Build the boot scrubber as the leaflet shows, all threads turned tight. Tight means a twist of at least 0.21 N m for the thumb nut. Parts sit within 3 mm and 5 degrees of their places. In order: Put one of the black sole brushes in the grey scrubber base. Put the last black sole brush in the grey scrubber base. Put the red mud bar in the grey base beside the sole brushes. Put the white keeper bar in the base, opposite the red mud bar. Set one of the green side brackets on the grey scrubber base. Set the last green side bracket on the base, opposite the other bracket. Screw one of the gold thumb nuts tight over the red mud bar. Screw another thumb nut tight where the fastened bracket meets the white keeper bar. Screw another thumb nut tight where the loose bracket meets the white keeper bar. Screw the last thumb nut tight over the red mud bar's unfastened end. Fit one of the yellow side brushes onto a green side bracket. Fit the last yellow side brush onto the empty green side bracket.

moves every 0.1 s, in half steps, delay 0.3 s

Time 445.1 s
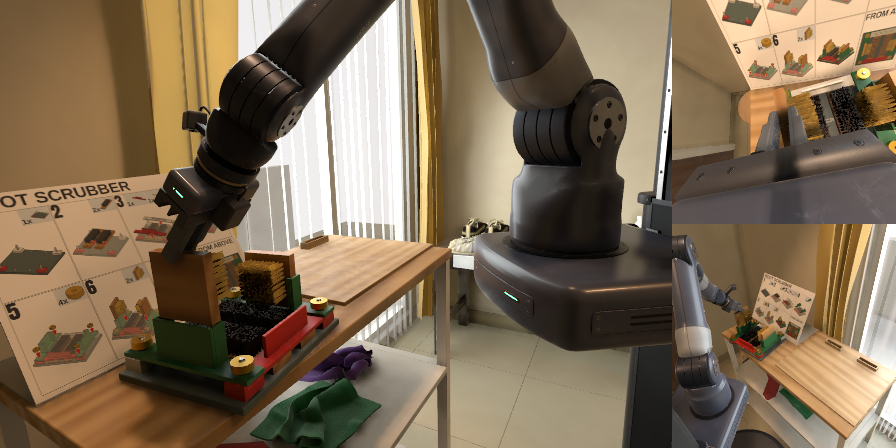C511 R446533380441576528542499591015e532424384

R515492480
R518496474
R518496473
R518496474
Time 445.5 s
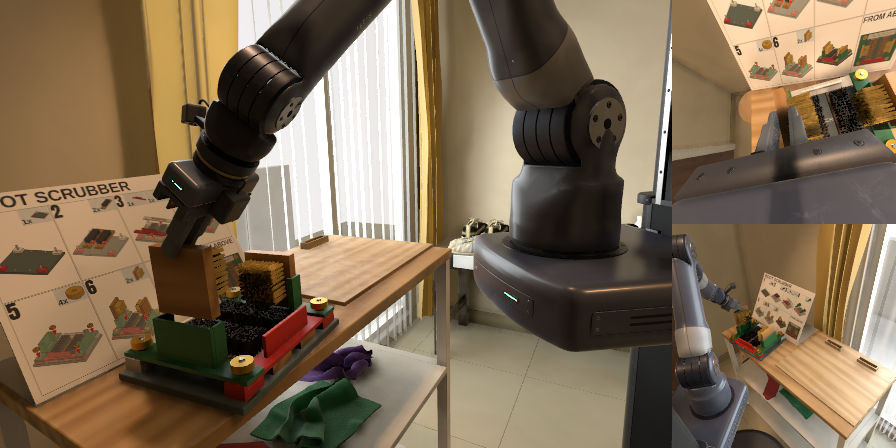C511 R447531379442576528542499591015e534423383

R518496474
R516496474
R516498474
R510498485
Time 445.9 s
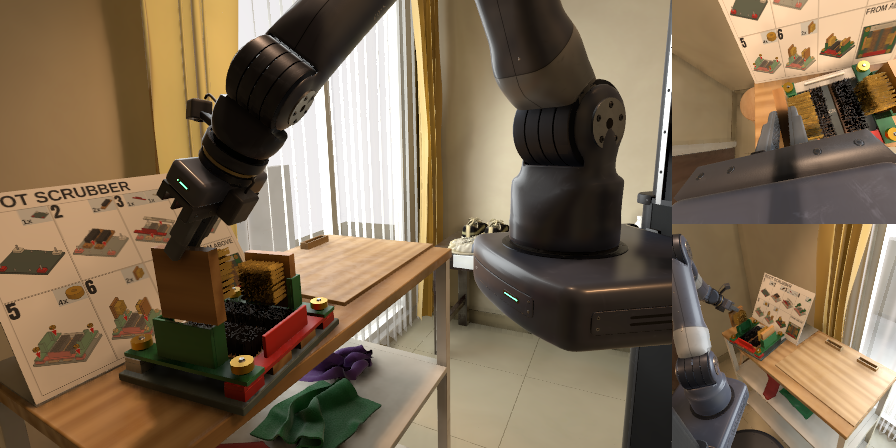C511 R451530373441576528543499591015e536423380

hold
hold
hold
R491500519
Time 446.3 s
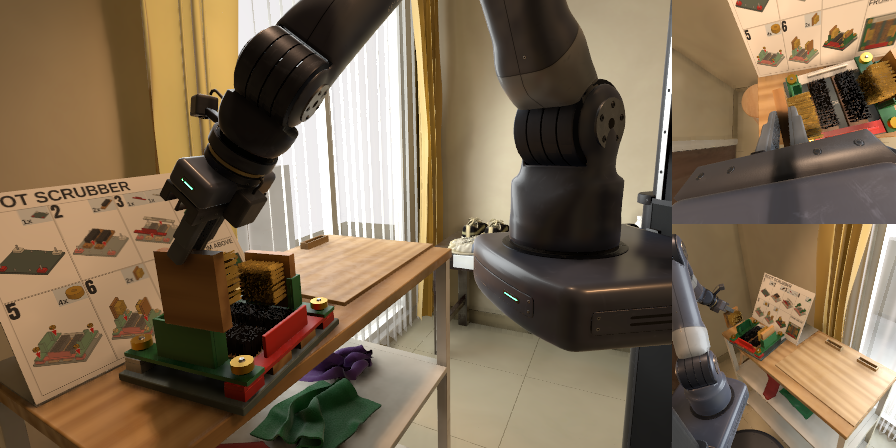C511 R453530368441576528542499591015e537423379

R482502536
R475504547
R475504547
R479502541
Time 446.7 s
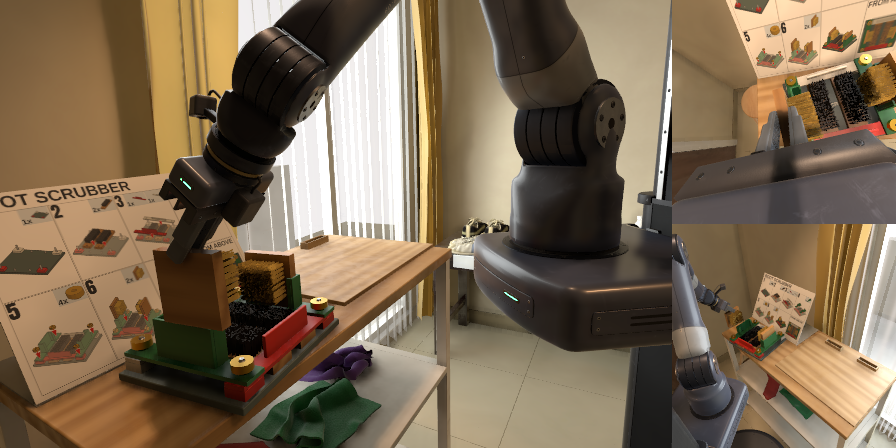C511 R451530372442576528543499590015e536423380

R486500528
R494502513
R499506506
R503508505
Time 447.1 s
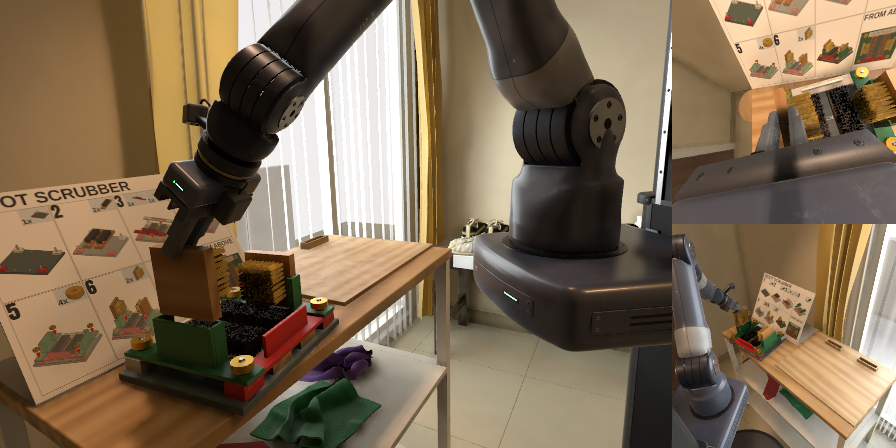C511 R447531380442576528542499591015e533424384

R503506505
R499502504
R498500502
R498500500
